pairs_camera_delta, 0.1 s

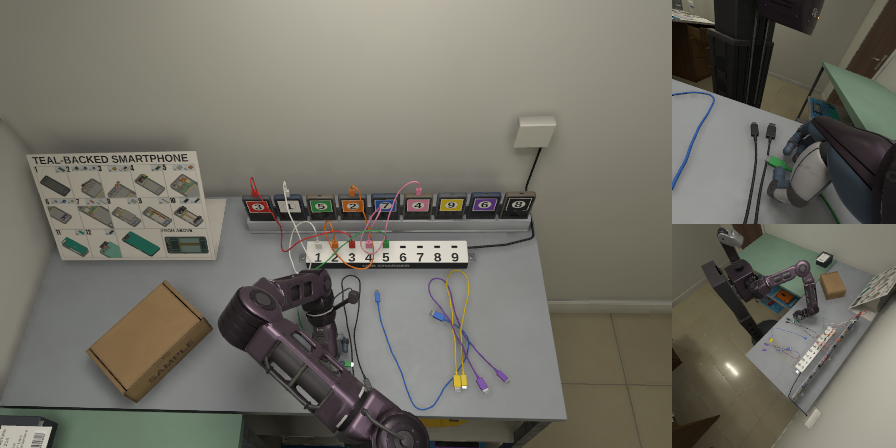R 19 305 1244, 44 54 72, -22 84 -50, 10, tips 15 24 91, 14 55 92, 6 37 62, -9 34 56, -18 33 50. Base. Camera 1240, -8 -52 -85

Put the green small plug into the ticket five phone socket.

position x=+0 y=+4 z=+3 rotation rx=-0.2 ry=-0.5 rz=-0.9 grip=+1 thumb thumb_x=+0 thumb_y=-1 thumb_z=+0 index index_x=+0 index_y=+0 index_z=+0 middle middle_x=+0 middle_y=+0 middle_z=+0 ring ring_x=+0 ring_y=+0 ring_z=+0 little little_x=+0 little_y=+0 little_z=-1 | base forward=+0 left=+0 turn_left=+0.0
